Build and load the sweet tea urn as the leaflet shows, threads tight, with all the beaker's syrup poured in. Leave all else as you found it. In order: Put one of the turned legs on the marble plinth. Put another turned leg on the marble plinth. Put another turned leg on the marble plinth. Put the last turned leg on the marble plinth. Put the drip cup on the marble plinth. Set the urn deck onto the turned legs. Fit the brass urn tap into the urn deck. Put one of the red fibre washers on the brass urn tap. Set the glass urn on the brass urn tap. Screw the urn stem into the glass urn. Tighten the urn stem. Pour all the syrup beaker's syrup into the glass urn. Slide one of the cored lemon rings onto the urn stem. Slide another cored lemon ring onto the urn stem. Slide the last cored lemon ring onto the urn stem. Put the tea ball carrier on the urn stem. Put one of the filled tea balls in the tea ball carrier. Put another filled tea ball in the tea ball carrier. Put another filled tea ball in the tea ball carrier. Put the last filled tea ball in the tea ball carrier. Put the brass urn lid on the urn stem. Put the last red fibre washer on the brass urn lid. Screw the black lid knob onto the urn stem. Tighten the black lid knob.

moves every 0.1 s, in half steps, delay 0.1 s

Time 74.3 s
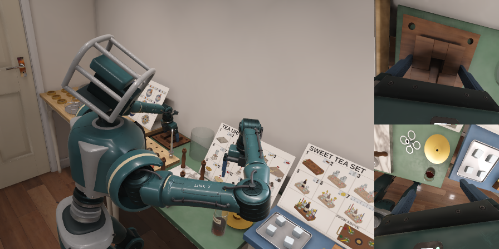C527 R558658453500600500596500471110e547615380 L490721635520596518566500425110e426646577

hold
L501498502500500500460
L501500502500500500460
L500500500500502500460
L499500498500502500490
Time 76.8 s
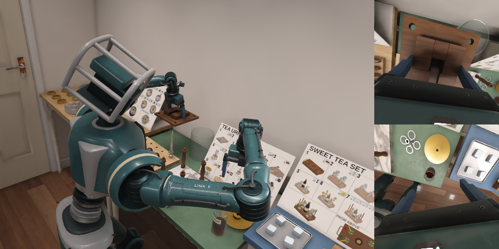C527 R558659453500600500596500471110e547616380 L497662594520596518568500426103e413624580

L519500393500500500500
L519498393
L521498393
L519500395
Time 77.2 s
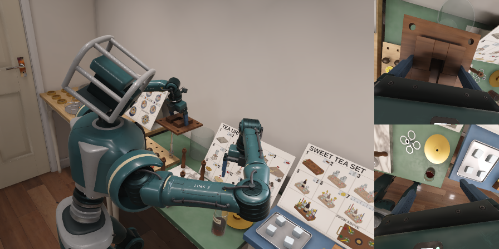C527 R558658453500600500596500471110e547616380 L501662572520596518568500426103e420623580

L519500395
L518498396e562482488
L518504396
L518516398
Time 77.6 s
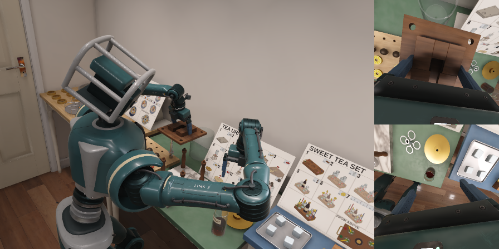C527 R558658453500600500596500471110e547616380 L505662552520596518568500426103e429621578

L516536409500498500500
L513556425
L509566448
L504562471
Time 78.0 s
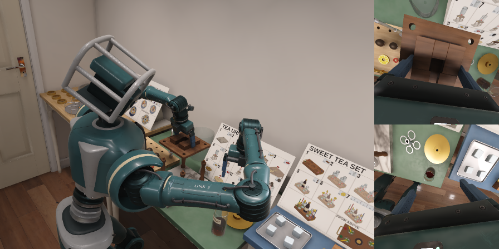C527 R558658453500600500596500471110e547616380 L508670533519596519569500427103e444622575

L500542489
L499518498
hold
hold
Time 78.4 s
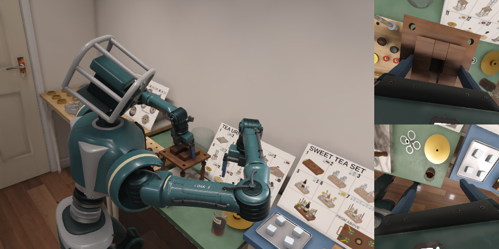C527 R558658453500600500596500471110e547616380 L509680529520596518568500427103e447627574

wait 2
L498506501501500497500
L498516501
L497522499
L500522500
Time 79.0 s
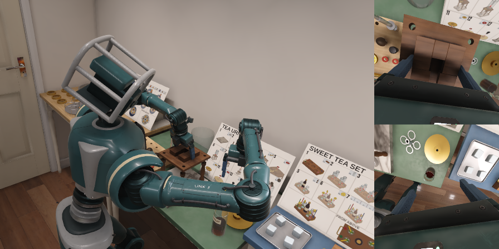C527 R558658453500600500596500471110e547616380 L509682529521596519569500427103e446629574

L499524498
L498522501
L497514499
hold
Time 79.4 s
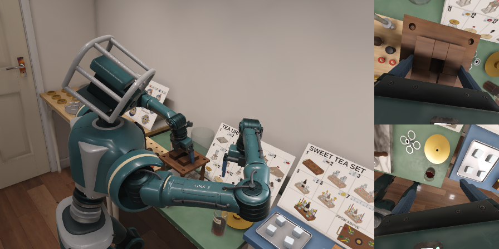C527 R558658453500600500596500471110e547616380 L509687529520596519568500427103e446631574

hold
L500500500501500497500
hold
hold
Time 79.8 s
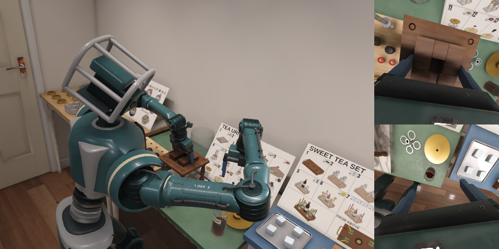C527 R558658453500600500596500471110e547616380 L508687529520596519568500427103e446631574

L502502499499500498510
hold
L501502502
hold
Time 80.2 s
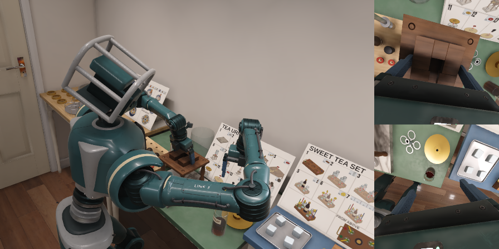C527 R558658453500600500596500471110e547616380 L509687529521596519568499427110e446632574

L500496500
L500474500e502480499
L500450500
L493434505
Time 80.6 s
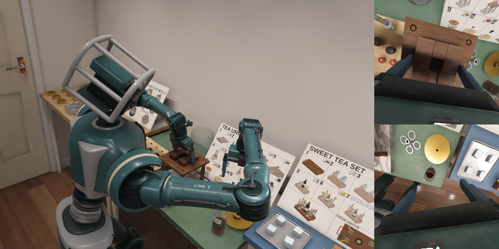C527 R558658453500600500596500471110e547615380 L509682529521596519568499427110e446628574

L484432510500502500500
L471448519499514503500
L457470528498528505500
L449496535496536506500
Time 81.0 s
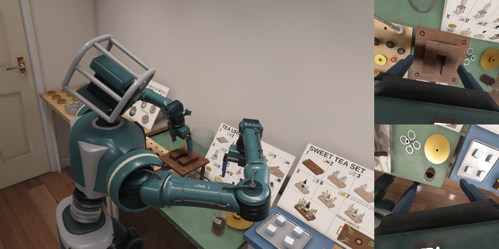C527 R558658453500600500596500471110e547615380 L504672532521596517563500422110e441624576

L445514537496536506500
L445526535498536505500
L446532532498536507500
L447536530498538507500
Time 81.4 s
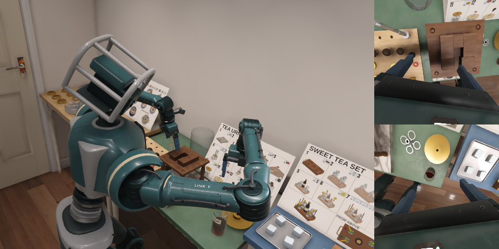C527 R558658453500600500596500471110e547615380 L492675540521597509540500408110e423626580

L446538528498538507500
L444536529498536507500
L443534525498536507500
L442536523500536506500
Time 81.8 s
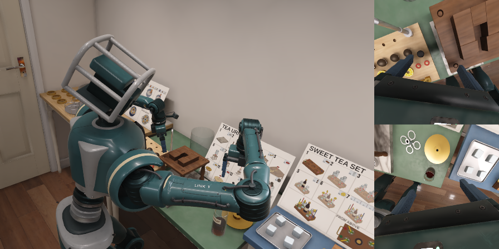C527 R558658453500600500596500471110e547615380 L479684546517598501510500400110e402630579

L442536521500536506500
L440536517500538506500
L440536515500538506500
L440534515502536506500
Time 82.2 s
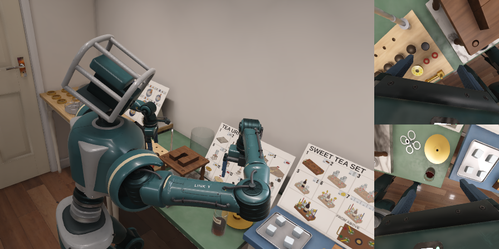C527 R558658453500600500596500471110e547615380 L468690550513599498485500401110e391631576

L437534514502536506500
L438534512503536508500
L438536510503538508500
L438536510502538506500
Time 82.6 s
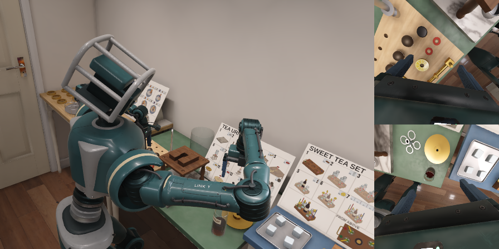C527 R558658453500600500596500471110e547615380 L453699553507600497456500410110e377630570

L438534510502536506500
L437534508504536505500e456494471
L437534508504536505500e457494469
L443530508504534505500e462492471
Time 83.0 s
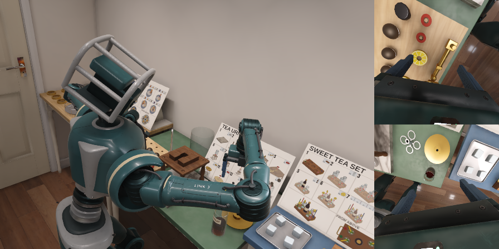C527 R558659453500600500596500471110e547616380 L441706555503600497436500423110e369628565

L453526506504528505500
L471516502503516503500
hold
hold
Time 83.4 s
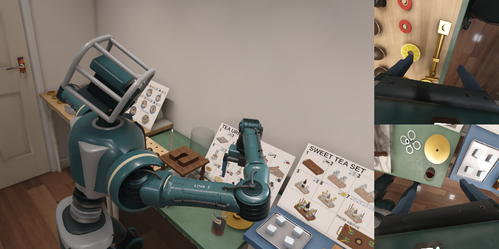C527 R558658453500600500596500471110e547616380 L433710556501600500424500435110e363626560

hold
L500500500500500500460
L500500500500500500460
L500500500500500500460
L500500500500500500460
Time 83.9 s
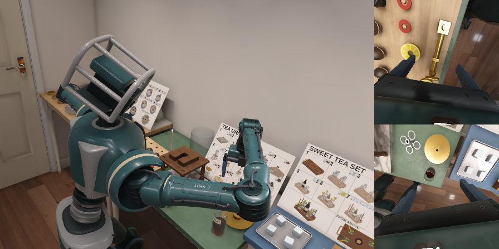C527 R558658453500600500596500471110e547616380 L433710556501600500424500435092e363626560

L500500500500500500460
L500500500500500500460
L500500500500500500466
hold
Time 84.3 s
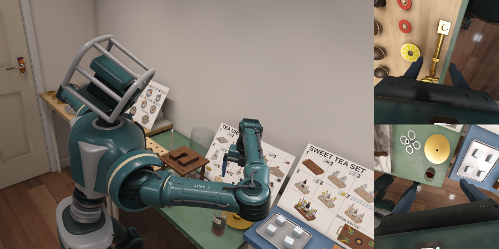C527 R558658453500600500596500471110e547616380 L433710556501600500424500435060e363626560

hold
hold
hold
hold
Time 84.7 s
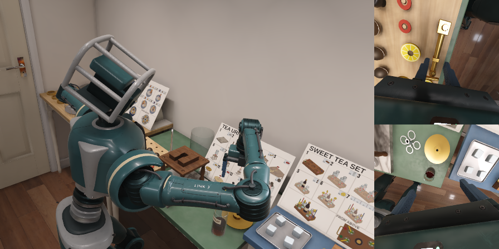C527 R558658453500600500596500471110e547616380 L433710556501600500424500435035e363626560

L501508502
L501520504
L501526504
L501526502
L501526502
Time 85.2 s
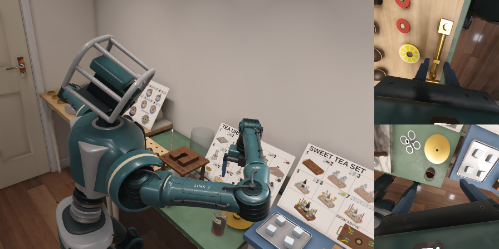C527 R558658453500600500596500471110e547616380 L433714556501600500424500435035e365627562

L500532500
L500528500
hold
L500502500
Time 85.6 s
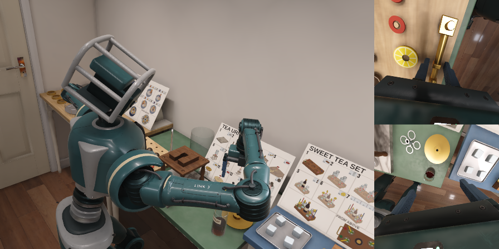C527 R558658453500600500596500471110e547616380 L433720556501600500424500435035e368628564

hold
hold
L500500500500500500464
hold
hold
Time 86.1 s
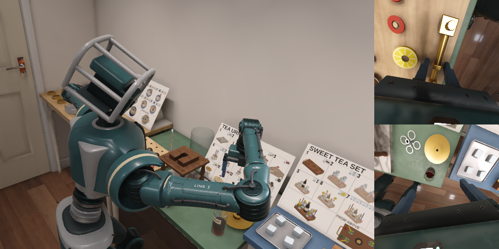C527 R558658453500600500596500471110e547616380 L433720556501600500424500435034e368628564

hold
hold
hold
L500494500
L500486500
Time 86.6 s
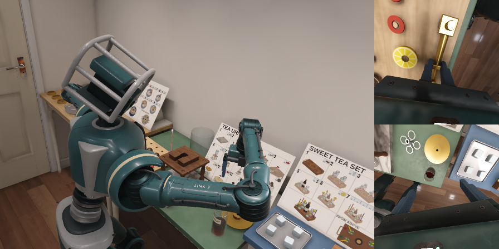C527 R558658453500600500596500471110e547616380 L433720556501600500424500435019e368628564

L502468499
L506448500
L513436500501492502500
L518438498499480503500
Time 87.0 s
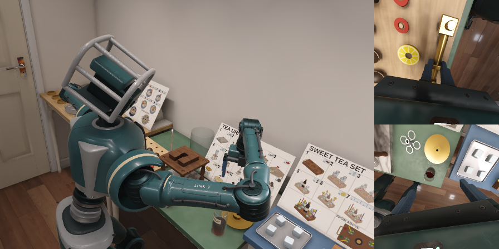C527 R558658453500600500596500471110e547616380 L434714556501600500424501435019e365626562

L525446497499470504500
L531452497499464504500
L539456496499464504500
L544460497499462504500
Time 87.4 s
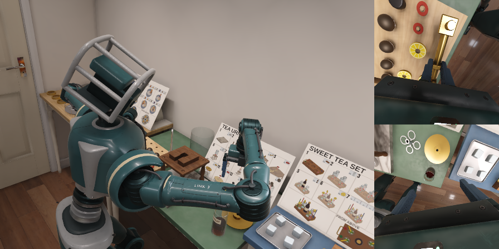C527 R558658453500600500596500471110e547616380 L438702556498600500438498421019e367627563

L546464498498462505500
L547466496498462505500
L551470494498462505500
L553474494498462505500
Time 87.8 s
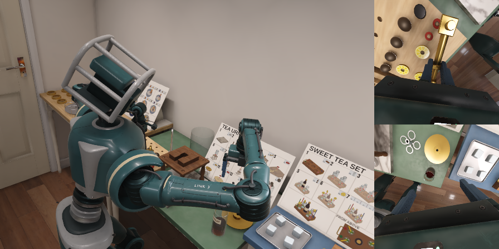C527 R558658453500600500596500471110e547616380 L449693555494600497466495406019e381630572

L553474494497462503500
L552474490497462503500
L550474486497462503500e556496520
L551474483497462503500e559492517
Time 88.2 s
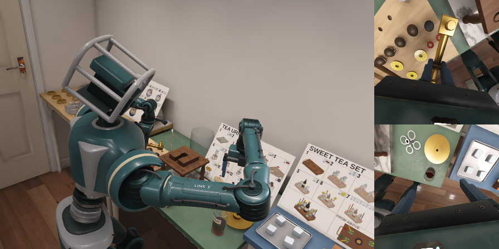C527 R558658453500600500596500471110e547616380 L459688553492599493491492401019e391631576

L550472480497462503500e554492514
L546472475496462501500
L545472471496462501500
L543474465494462502500
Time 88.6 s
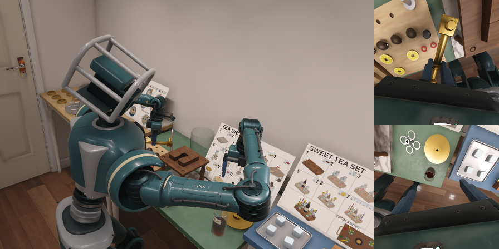C527 R558658453500600500596500471110e547616380 L470682549493599488520490402019e402629579

L541474462494462500500
L539472460496462499500
L534472458496462501500
L530474455494462502500
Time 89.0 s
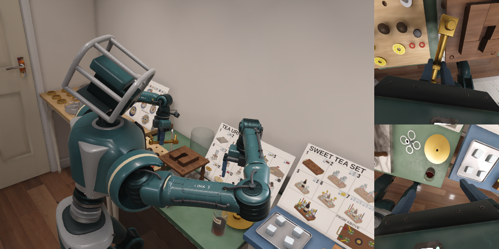C527 R558658453500600500596500471110e547616380 L479677541496598483546487412019e412628580

L532476452494466500500
L532476448496474499500
L535476438497484499500e557482494
L540480424e580480486
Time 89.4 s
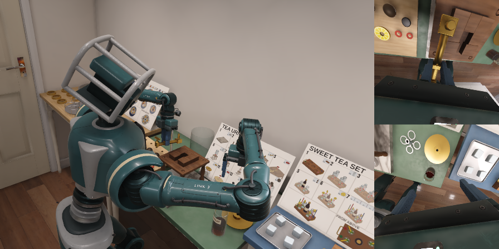C527 R558658453500600500596500471110e547616380 L486671531500598478566484427019e421627580

L537498427e576488485
L527524450
L515530476
hold
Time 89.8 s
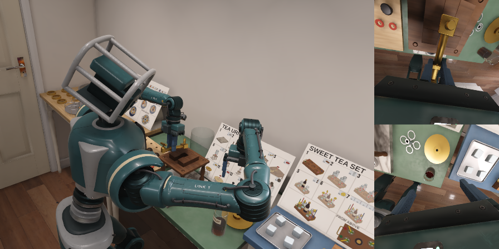C527 R558658453500600500596500471110e547616380 L493673516500598478568484429019e436625577

L501502497
L500498500
hold
L498504501
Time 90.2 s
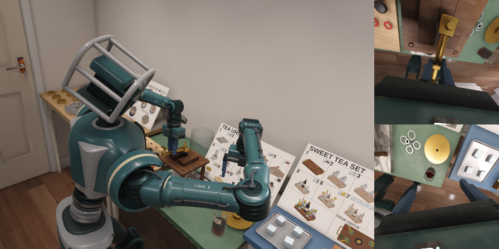C527 R558658453500600500596500471110e547616380 L494674516501597478568483429019e437626577

L497512497501502502500
L499518496
L501516497
L500514500
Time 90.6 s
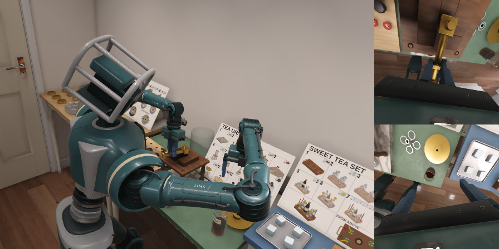C527 R558658453500600500596500471110e547616380 L493677515499598478568484428019e437627577

L500510500
L499506503
L500502506
L500506506506500500500
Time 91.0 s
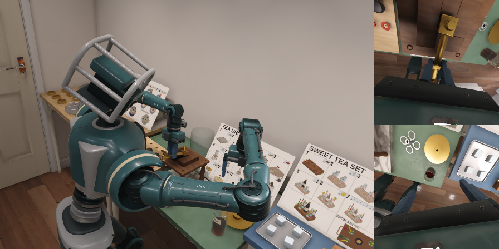C527 R558658453500600500596500471110e547616380 L493679515500598478568484428019e437628577

L501516502515500499500
L501526497523500498500
L501530496525500499500
L499530496523500498500
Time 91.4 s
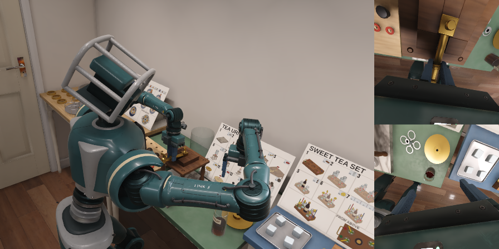C527 R558658453500600500596500471110e547616380 L493683516500599490568493427019e440628576

L499524498516500498500
L499516498508500499500
L500508500
L500504500
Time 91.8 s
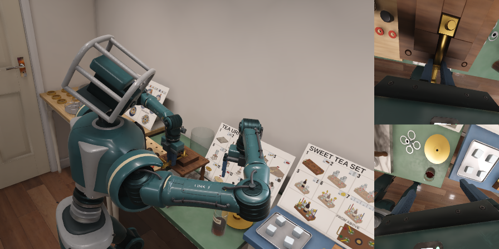C527 R558658453500600500596500471110e547616380 L493688515501600500568499427019e446628574

hold
hold
L500502500501500502519
hold
hold
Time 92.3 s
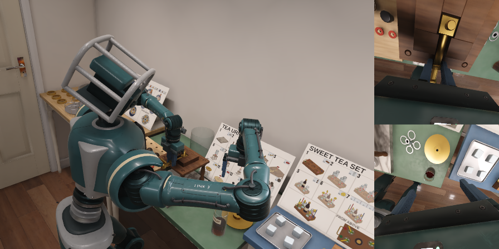C527 R558658453500600500596500471110e547616380 L494688515500600500568500427031e447628574

hold
hold
hold
L500486500
L500458500
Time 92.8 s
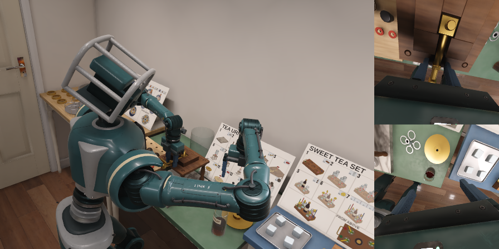C527 R558658453500600500596500471110e547616380 L494688515500600500568500427038e446628574

L497434503
L490422512500498500500
L477434530500490500500
L461458552500476500500
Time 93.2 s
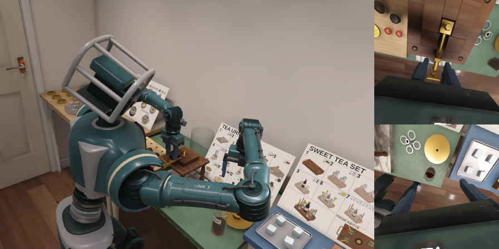C527 R558658453500600500596500471110e547616380 L493676516500600500568500427038e444623574

L450488567500466500500e404496528
L446514573498462501500e396510523
L446534573500462500500e398520513
L448546568501464502500e402526510
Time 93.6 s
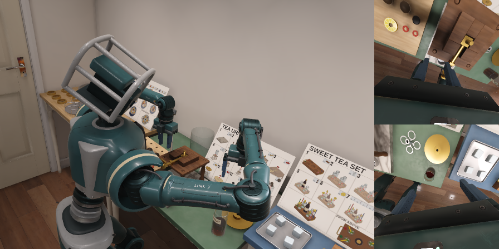C527 R558658453500600500596500471110e547616380 L483672529501600500583499444038e426622579

L453554564501464502500
L458566555500462500500
L466578546500462500500
L472584536500464500500
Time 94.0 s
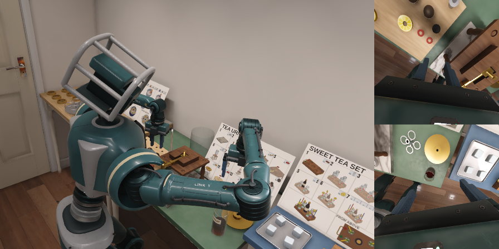C527 R558658453500600500596500471110e547615380 L473684543501600500595499469038e406627580

L480588526502464499500
L485592518502464499500
L491584512500466500500
L496570506500472500500
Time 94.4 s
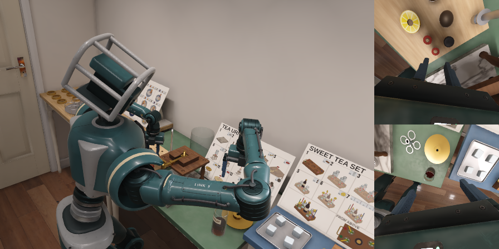C527 R558658453500600500596500471110e547615380 L468705550500600500600500499038e400634578

L499546503500482500500
L500518500
hold
hold
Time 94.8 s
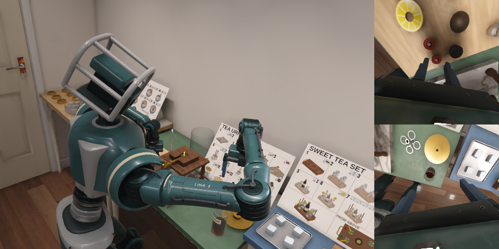C527 R558658453500600500596500471110e547615380 L467713550500600499599500510038e401636578

L500500500
L500502500
L500512500
L500524500502500499500
L500528500
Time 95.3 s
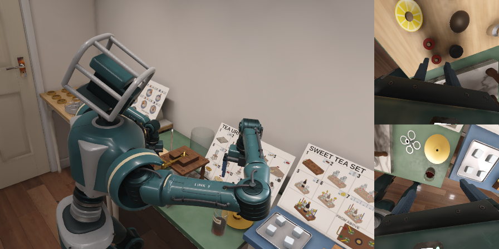C527 R558658453500600500596500471110e547615380 L467715550501600500600499510038e402637578

L498524501
L498514501
hold
hold
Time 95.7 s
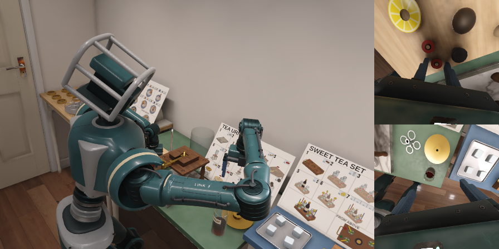C527 R558658453500600500596500471110e547615380 L467719550501600500600499510038e402638578

hold
L500500500501500502497
hold
L500500500500500500497
hold
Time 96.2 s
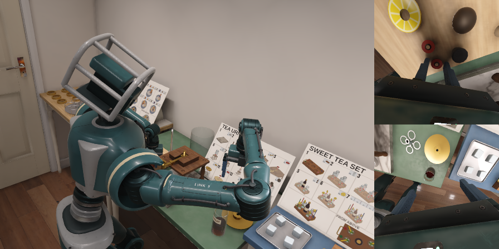C527 R558658453500600500596500471110e547615380 L467719550500600501600500510035e403638578

L500500500500500500497
hold
L500500500500500500497
hold
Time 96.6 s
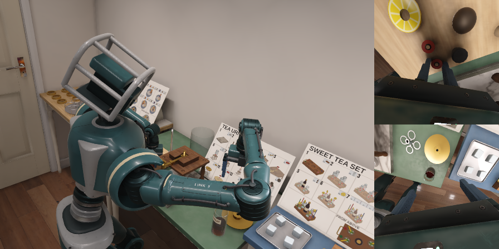C527 R558658453500600500596500471110e547615380 L467719550500600501600500510027e403638578

L500500500500500500497
hold
L500492500
L500478500
L502460499
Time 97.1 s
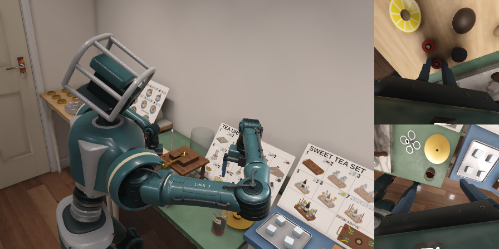C527 R558658453500600500596500471110e547615380 L467717550500600501600500510027e402637578

L502446499
L506434498500502500500
L511424494500506500500
L517420489500514500500
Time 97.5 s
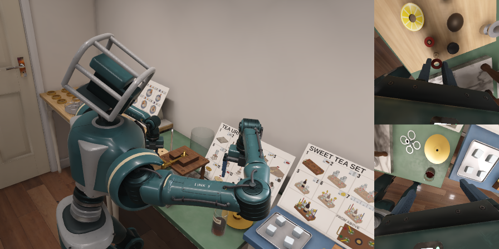C527 R558658453500600500596500471110e547615380 L468703550501600501600499508027e400634578

L522424486500526500500
L528430483500534500500e536476506
L535436479500536500500e545476507
L542444474500534500500
